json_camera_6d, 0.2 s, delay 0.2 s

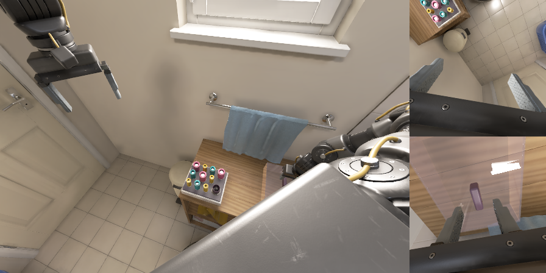R 428 219 778, 5 52 85, -95 -24 20, 51. L -297 -98 403, 0 65 76, -88 36 -31, 110. Base. Camera 866, 0 -65 -76
{"right": {"position": [0.428, 0.219, 0.778], "rotation": [-0.308, 0.821, -0.481, -0.950, -0.239, 0.199], "gripper": 0.051}, "left": {"position": [-0.297, -0.098, 0.403], "rotation": [0.475, 0.666, -0.576, -0.880, 0.359, -0.310], "gripper": 0.110}, "base": [0.000, 0.000, 0.000]}

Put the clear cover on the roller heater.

{"right": {"position": [0.428, 0.230, 0.791], "rotation": [-0.306, 0.823, -0.479, -0.950, -0.234, 0.205], "gripper": 0.038}, "left": {"position": [-0.297, -0.098, 0.403], "rotation": [0.474, 0.666, -0.576, -0.880, 0.359, -0.310], "gripper": 0.110}, "base": [0.000, 0.000, 0.000]}
